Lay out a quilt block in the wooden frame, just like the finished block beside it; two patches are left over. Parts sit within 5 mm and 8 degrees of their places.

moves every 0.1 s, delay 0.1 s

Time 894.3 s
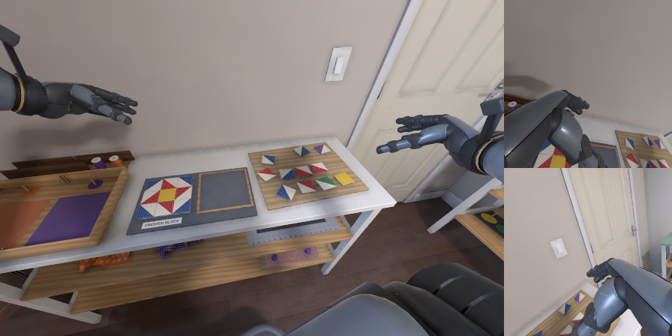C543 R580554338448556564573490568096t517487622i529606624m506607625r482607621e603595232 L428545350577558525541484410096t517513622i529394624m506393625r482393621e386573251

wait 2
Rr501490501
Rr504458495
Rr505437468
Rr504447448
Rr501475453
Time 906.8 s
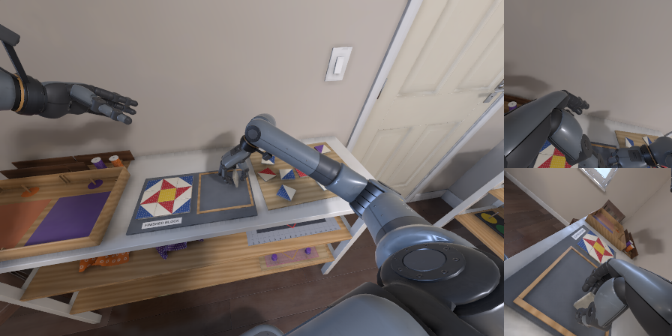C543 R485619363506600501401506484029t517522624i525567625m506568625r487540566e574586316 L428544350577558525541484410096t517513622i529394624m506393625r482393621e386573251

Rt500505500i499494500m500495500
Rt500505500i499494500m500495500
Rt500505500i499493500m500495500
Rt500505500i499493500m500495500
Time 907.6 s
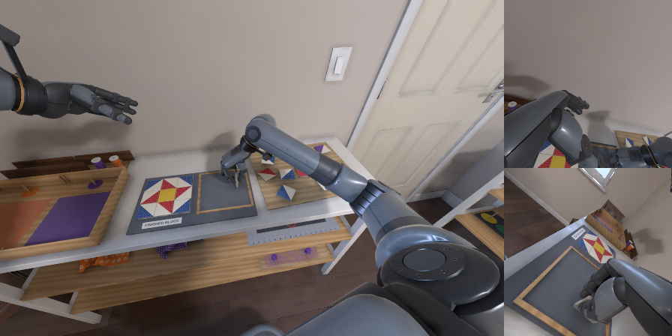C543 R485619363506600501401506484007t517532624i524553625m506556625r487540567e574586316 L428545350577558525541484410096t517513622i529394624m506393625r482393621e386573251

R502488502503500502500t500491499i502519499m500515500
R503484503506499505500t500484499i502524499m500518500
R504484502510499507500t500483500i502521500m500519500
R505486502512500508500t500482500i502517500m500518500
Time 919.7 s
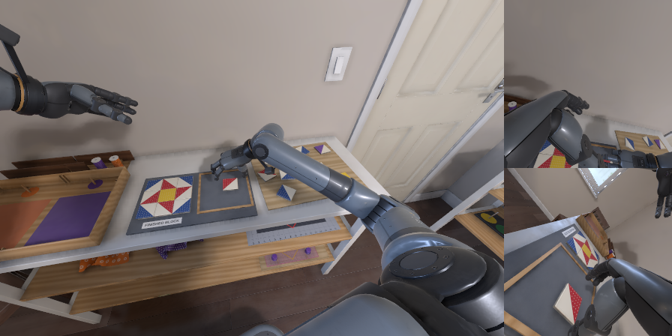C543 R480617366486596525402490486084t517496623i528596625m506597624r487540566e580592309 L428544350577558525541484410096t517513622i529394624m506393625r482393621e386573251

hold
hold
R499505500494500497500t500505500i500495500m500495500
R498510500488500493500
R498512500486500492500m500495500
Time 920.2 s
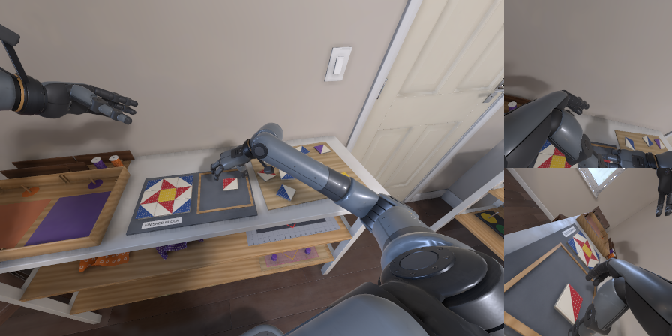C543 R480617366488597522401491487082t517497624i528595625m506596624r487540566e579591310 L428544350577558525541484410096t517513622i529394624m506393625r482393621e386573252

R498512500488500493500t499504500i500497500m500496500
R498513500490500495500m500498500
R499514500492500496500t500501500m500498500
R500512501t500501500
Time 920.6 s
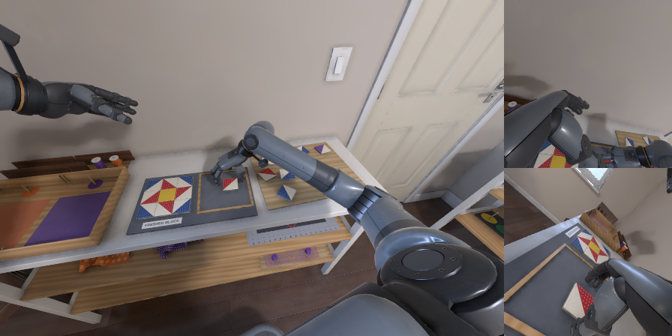C543 R480623365499600504401499487071t517503624i528590625m506590624r487540566e573590315 L428545350577558525541484410096t517513622i529394624m506393625r482393621e386573251

R500508500t500505500i500497500m500497500r500500498
Rt500501500i500499500m500499500r500500501
Rt500505500i500497500m500498500r500500499
R500503500t501501500i500501500m500501500r500500501
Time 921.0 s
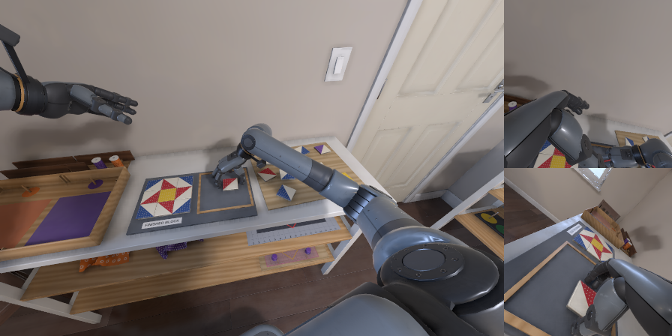C543 R480626365501600501401501488068t516504624i527588625m506588624r487540565e571590316 L428544351577558525541484410096t517513622i529394624m506393625r482393621e386573252

hold
Rt501503500i500497500m500497500r500500501
Rt500505500i500495500m500495500
R500502500t500506500
Ri500495500m500495500
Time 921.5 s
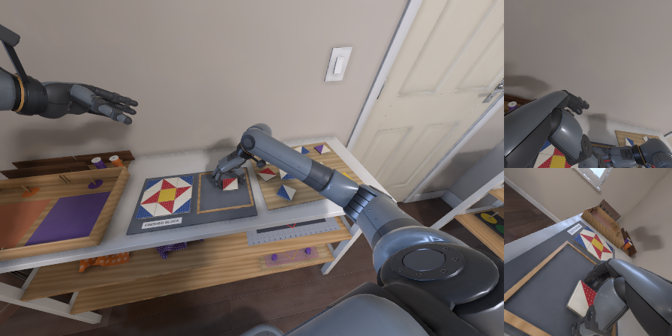C543 R480626365501600501401501487066t517504623i527587625m506586624r487540567e571590316 L428544350577558525541484410096t517513622i529394624m506393625r482393621e386573252

Rt500506500i500495500m500495500
Rt500506500i500495500m500495500
Rt500506500i500495500m500495500
Rt501506500i500495500m500495500
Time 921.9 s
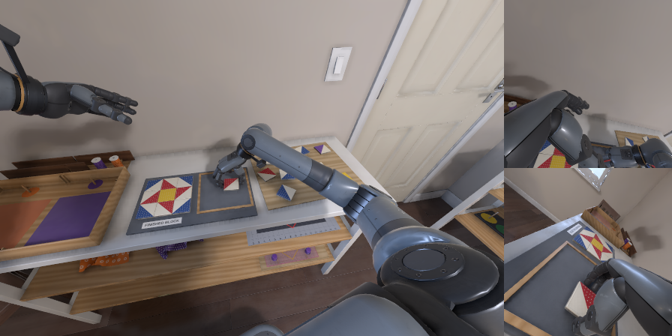C543 R480626365501600501401501488057t516507623i527582625m506580625r487540567e571590316 L428544350577558525541484410096t517513622i529394624m506393625r482393621e386573252

Rt501501500i500495500m500500501
Ri500495500m500501500
Rt501505500i500499499m500498499
Rt501509500i500498500m500496499r500500498
Rt501510500r500500497
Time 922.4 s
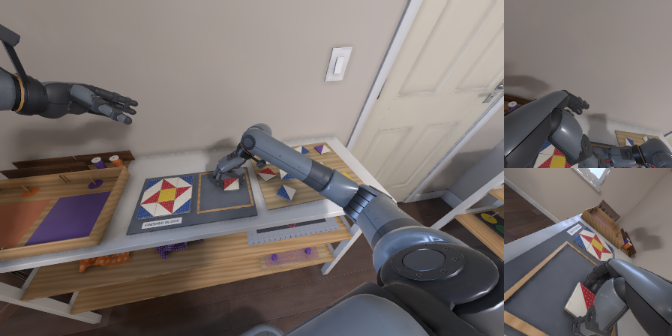C543 R480626365501600501401501487054t516507623i526578624m506578624r487540567e571590316 L428544350577558525541484410096t517513622i529394624m506393625r482393621e386573252

hold
Ri500497499m500496499r500500497
R500500499t500509500r500500497
R500491499i500497500
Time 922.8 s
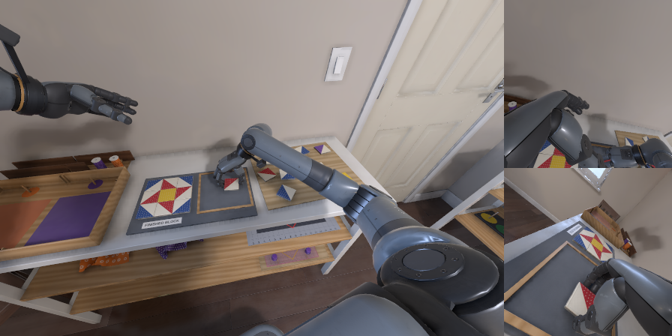C543 R480626365501600501401501487051t516509623i526577624m506576624r487540563e571590316 L428544350577558525541484410096t517513622i529394624m506393625r482393621e386573252

R501478499500500500500i500497500r500500497
R504465498500499499500
R509462497500497497500
R517482495501497496500r500501499
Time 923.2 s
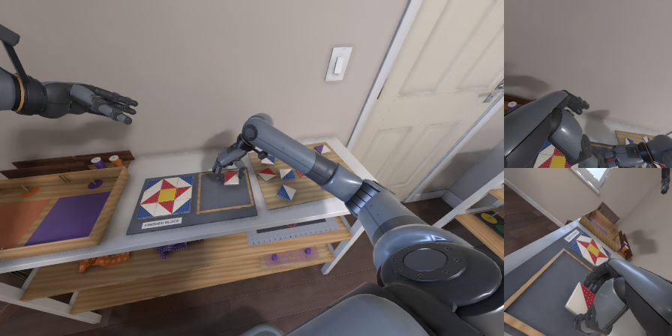C543 R481615364502600501401502486049t516511624i526577625m506576624r487540560e572587317 L428544350577558525541484410096t517513622i529394624m506393625r482393621e386573251

R521507494501497495500
R516521496
R507521498500499499500t501506500i500497500r500501499
R501514499
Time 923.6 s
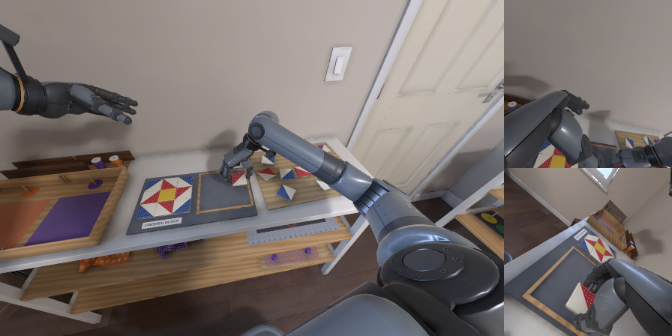C543 R488618363507600502402508483048t516512624i526577624m506576624r487541559e576585316 L428544350577558525541484410096t517513622i529394624m506393625r482393621e386573251

hold
R500500500
hold
hold
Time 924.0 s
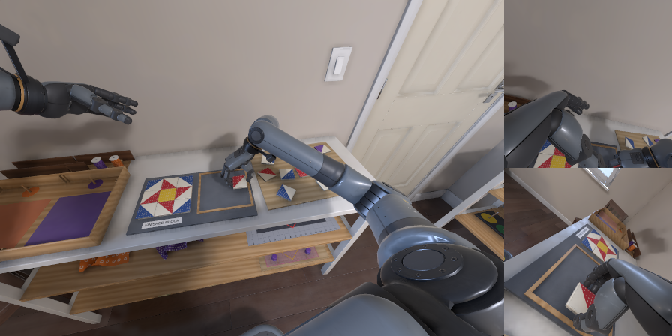C543 R488620362507600502402508483048t517512624i526577625m506576624r487542558e577586315 L428544350577558525541484410096t517513622i529394624m506393625r482393621e386573251

Rt500507500i500496500m500495500
hold
hold
hold
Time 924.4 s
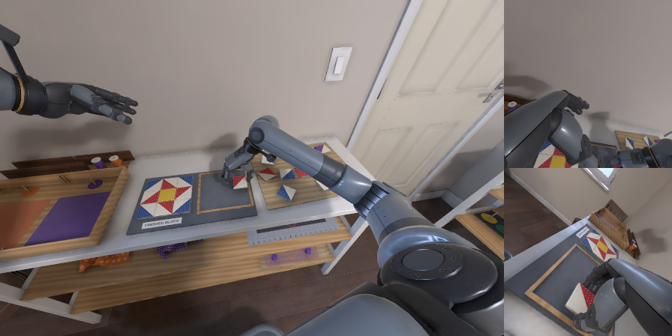C543 R488620362507600502402508483047t516512624i526576625m506575625r487542558e577586315 L428545350577558525541484410096t517513622i529394624m506393625r482393621e386573251

R499509500499497499500
R498517500499494499500
R498515500
R499507500
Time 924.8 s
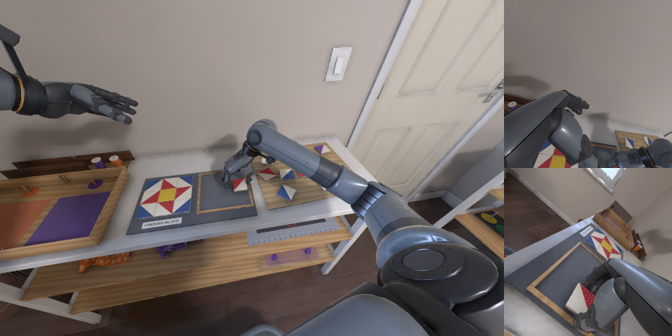C543 R488624362508600501403508477046t516512624i526576625m506574625r487542558e575587315 L428545350577558525541484410096t517513622i529394624m506393625r482393621e386573251

R500503500
R500503500
hold
hold
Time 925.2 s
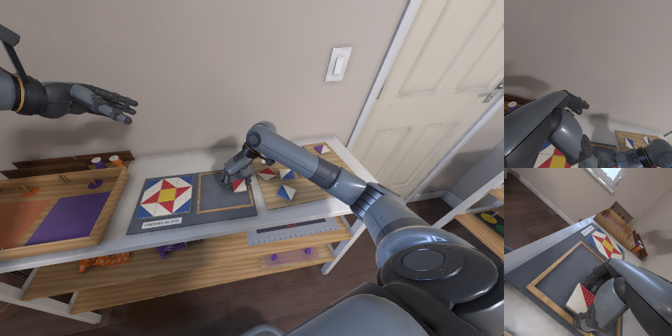C543 R488625363508600501403508477046t516512624i526575625m506574625r487542558e575588315 L428544351577558525541484410096t517513622i529394624m506393625r482393621e386573252

R501501500t500505499m500498499
R501500500t500502500i500499500m500499500
Rt500499500i500501500m500501500
Rt500499500m500501500
Rt500498500i500502500m500502500
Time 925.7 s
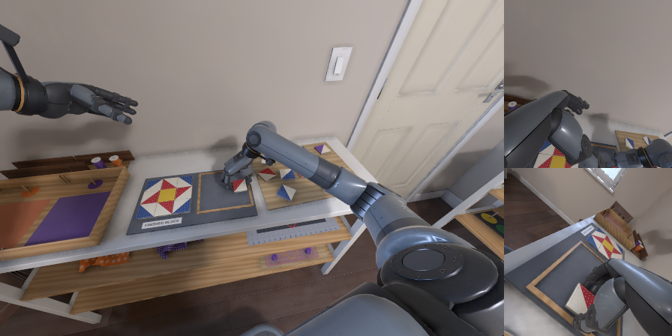C543 R488625362508600501403508477048t516511624i526576625m506575625r487542558e575588315 L428545350577558525541484410096t517513622i529394624m506393625r482393621e386573251

R500499500t500498500i500503500m500503500
R501491501t500495500i501508500m500507500r500500501
R503482502t501490500i501515500m500514500r500499505
R510473507503504502500t501486500i502517500m500517500r500498506
R517470511506509504500m500514500r500499505
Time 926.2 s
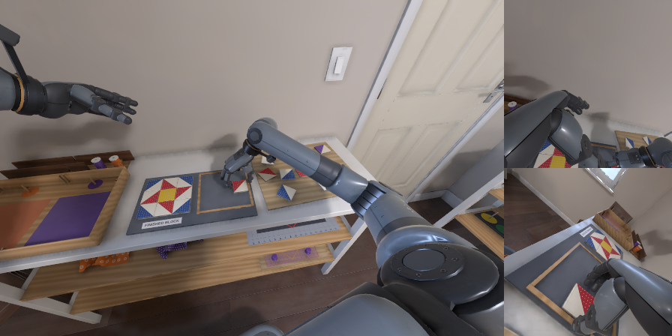C543 R489622363508600501403508477061t516506624i527584625m506583625r487542560e575586316 L428545350577558525541484410096t517513622i529394624m506393625r482393621e386573251

R524475515509511507500t500496500r500500504
R528483517510511509500
R530490517511510509500r500500502
R531494516512511508500
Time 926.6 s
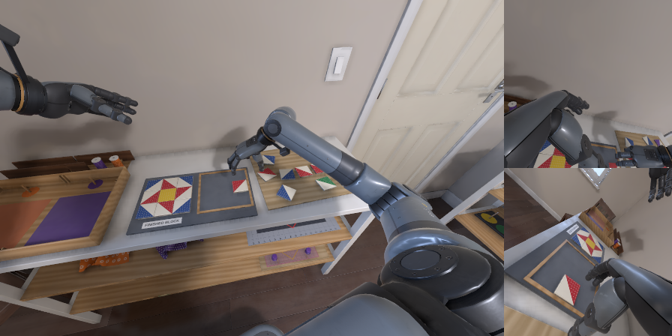C543 R498611370499599513400500493084t517496624i528596625m506596625r487541566e585585311 L428544350577558525541484410096t517513622i529394624m506393625r482393621e386573251

R533498516511512507500
R535499516510513507500
R539500516506515505500
R542500516503517504500
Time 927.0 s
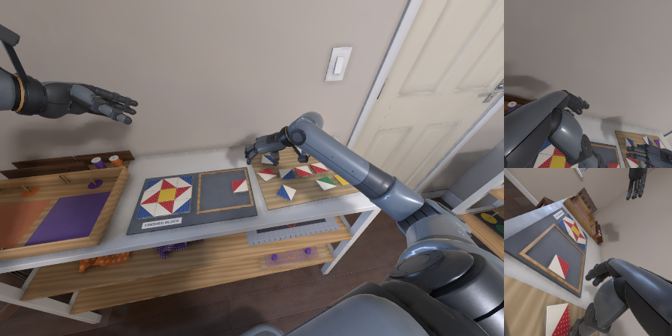C543 R511610377492595530401488510084t517496624i528596625m506597625r487540566e597586299 L428544350577558524541484410096t517513622i529394624m506393625r482393621e386573251

R544500514501517503500
R545500511500517503500
R544500508499518503500
R545500505499518503500
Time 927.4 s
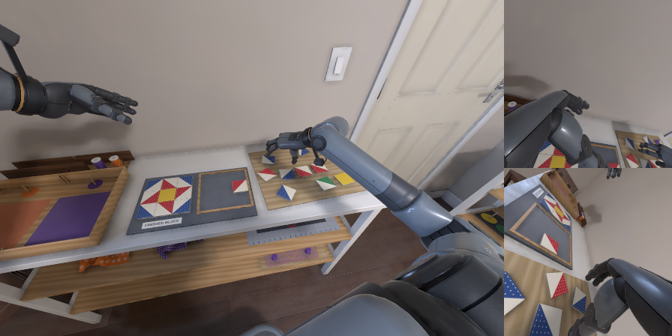C543 R530610384495594534408482534084t517496624i528596625m506597625r487540566e604587289 L428545350577558524541484410096t517513622i529394624m506393625r482393621e386573251

R545501502500518502500
R544500499500518502500
R545500496500518503500
R547500493500518502500
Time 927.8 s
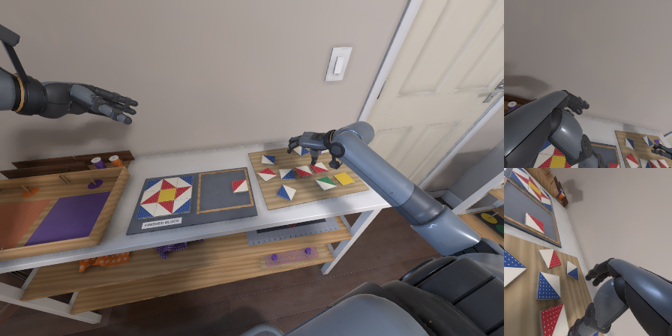C543 R550610385500594534422479559084t517496624i528596625m506597625r487540566e608588278 L428545350577558524541484410096t517513622i529394624m506393625r482393621e386573251

R546501490499517501500
R546501487498517501500
R547502484497517501500
R546502482497517502500
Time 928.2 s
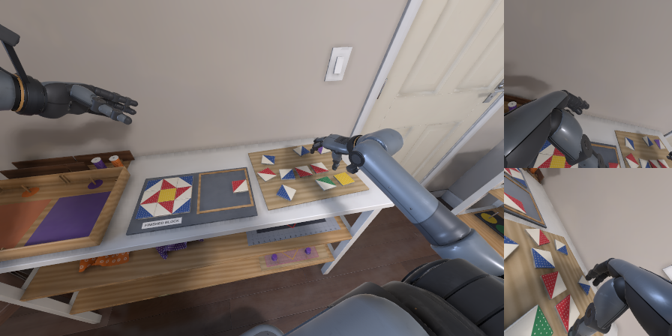C543 R571610381506595532441478578084t517496624i528596625m506597625r487540566e610591266 L428544350577558524541484410096t517513622i529394624m506393625r482393621e386573251

R542505481497515502500
R536509482498512502500
R525512487499508501500
R514512493500504501500
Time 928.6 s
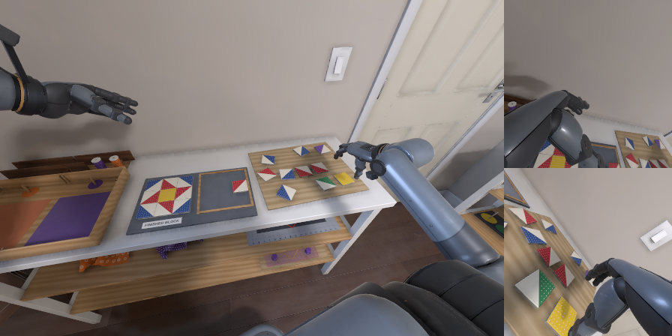C543 R590612372510596526461479590084t517496624i528596625m506597625r487540566e609593254 L428544350577558524541484410096t517513622i529394624m506393625r482393621e386573251

R506508497500502500500
hold
hold
hold
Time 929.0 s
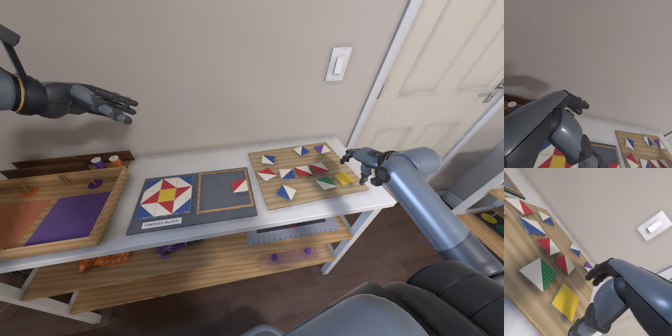C543 R593615370510596526465479591084t517496624i528596625m506597625r487540566e608594251 L428545350577558525541484410096t517513622i529394624m506393625r482393621e386573251

R500500500
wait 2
R497505502493500503500t500503500i500496500m500496500
R494510505487500505500
R494512506486500505500i500496500m500496500
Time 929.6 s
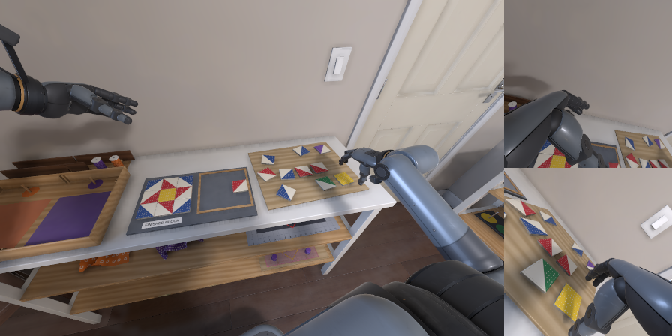C543 R592617371508598519465484592080t517498624i528594625m506595625r487540566e609593253 L428544351577558525541484410096t517513622i529394624m506393625r482393621e386573252

R495514505487500505500t500503500i500496500m500496500
R496515503489501504500i500496500m500496500
R497515502492501503500t500503500i500496500m500495500
R499512501496500502500i500496500m500495500
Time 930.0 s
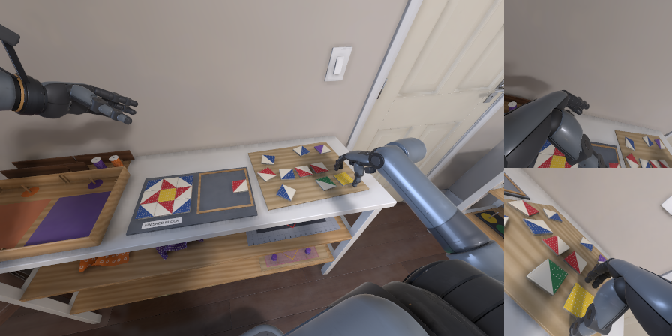C543 R590624372501600501466500594072t517501624i527589625m506590625r487540566e611590262 L428545350577558525541484410096t517513622i529394624m506393625r482393621e386573251

R500508501t500502500i500496500m500495500
Rt500502500i500496500m500495500
Ri500495500m500495500
Ri500495500m500495500
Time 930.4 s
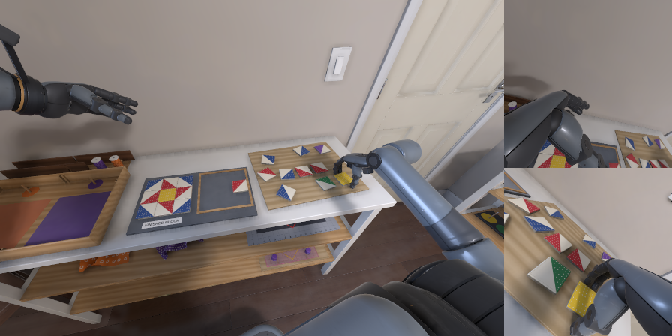C543 R590626372500600499466501594065t517503624i527584625m506584625r487540566e610591263 L428544350577558525541484410096t517513622i529394624m506393625r482393621e386573251

R500501500t500503500i500495500m500494500
Ri500495500m500494500
Ri500495500m500494500
Rt500503500i500495500m500494500
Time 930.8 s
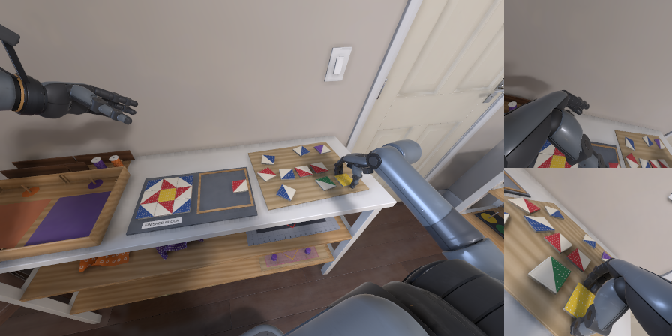C543 R590626372500600499466501594058t517503624i526578625m506577625r487540566e610591263 L428544350577558525541484410096t517513622i529394624m506393625r482393621e386573252

Rt500504500i500495500m500494500
Rt500499500i499495500m500499500
Rt500502500i500499500m500498499
Rt500507500i500498499m500497498r500500498
Rt500508500r500500497
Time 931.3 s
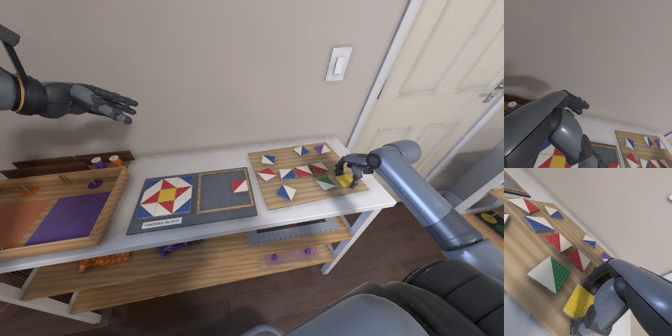C543 R590626372500600499466501594054t517503624i526574625m506573625r487540566e610591263 L428545350577558525541484410096t517513622i529394624m506393625r482393621e386573251

R500499500t500509500i500497499m500496499
R499492500r500500497
R496482501i500497500r500500497
R488472504503500499500t501507500
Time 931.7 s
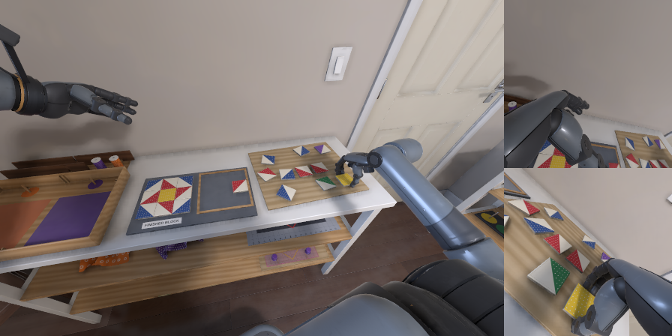C543 R590624372500600499466501594051t516505624i526573624m506572624r487540563e610590263 L428545350577558525541484410096t517513622i529394624m506393625r482393621e386573251

R479467507507501498500r500500497
R469472510512501498500
R462481512516501498500
R457490512517502499500r500501499
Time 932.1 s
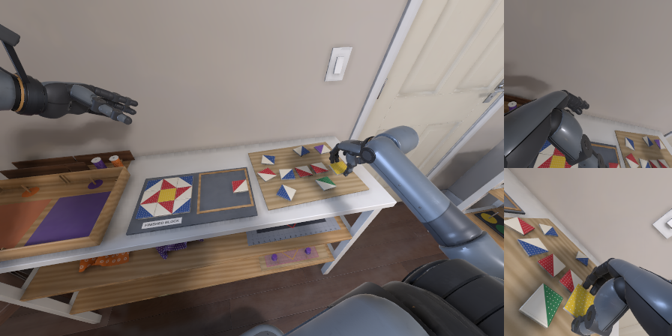C543 R579612376503599512467490594050t517506623i526573625m506572624r487540559e610590266 L428544350577558525541484410096t517513622i529394624m506393625r482393621e386573251

R454496511516502500500t500507500i500495499m500494499r500501499
R451499510512501502500
R449501510507501504500
R448501508503501505500
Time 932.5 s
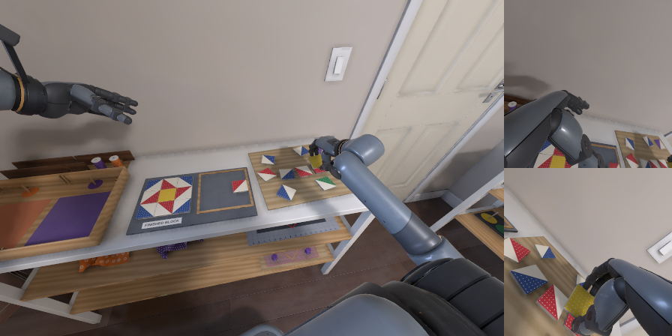C543 R559610382503595532470470591048t517507623i526572624m506570624r487541559e604598268 L428544350577558525541484410096t517513622i529394624m506393625r482393621e386573251

R448501506501501505500
R449501503500501505500
R449501500500501505500
R448501497499501505500
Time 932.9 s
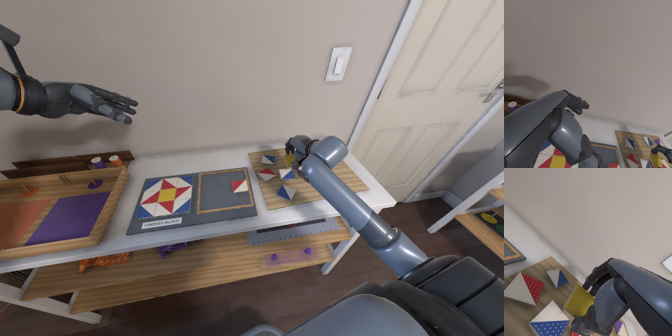C543 R536610384496594534474466591047t517507623i526571624m506569624r487541558e593606277 L428545350577558525541484410096t517513622i529394624m506393625r482393621e386573251

R448501494499501505500
R449501490499501505500
R450501487499501505500
R450500485498501505500
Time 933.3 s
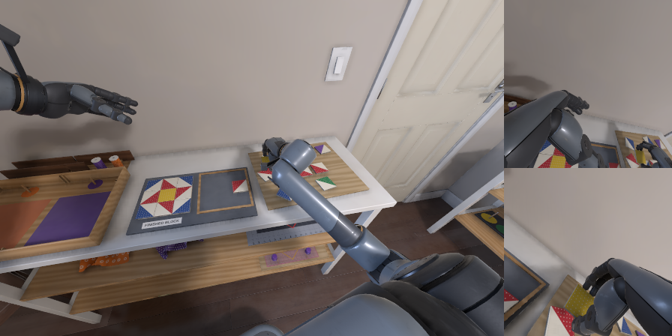C543 R513610381490594533479466591047t517507623i526571624m506569624r487541558e581611284 L428545350577558525541484410096t517513622i529394624m506393625r482393621e386573251

R451501483496501504500
R452501481492501501500
R454502480487501498500
R457505480484501495500e462495524
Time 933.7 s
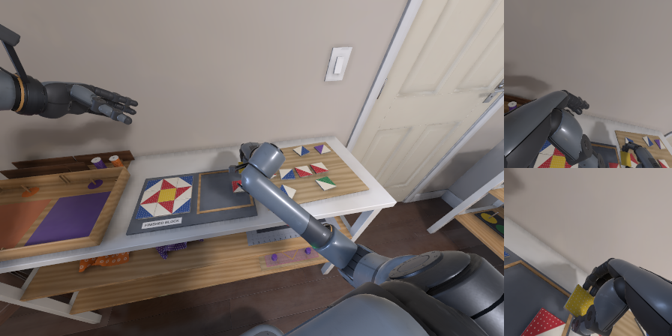C543 R491610373488596525482473595046t517507623i526571624m506569624r487541558e566615289 L428544350577558525541484410096t517513622i529394624m506393625r482393621e386573251

R462510480483501494500
R469518482485501493500
R475525485489501494500
R486524491494501496500
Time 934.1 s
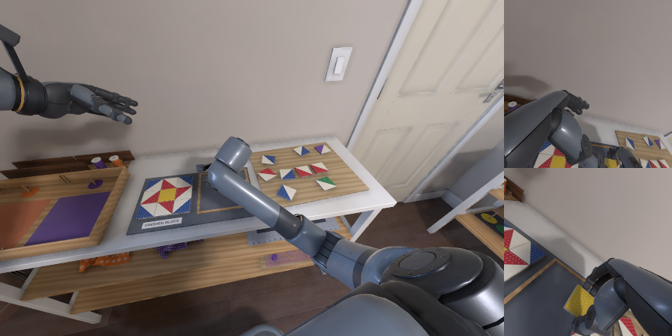C543 R476616364498600503482497598046t517507623i526571624m506569624r487541558e550613297 L428545350577558525541484410096t517513622i529394624m506393625r482393621e386573251

R494519497497500498500
R499511499t500508500i500498500m500498500r500501499
hold
hold
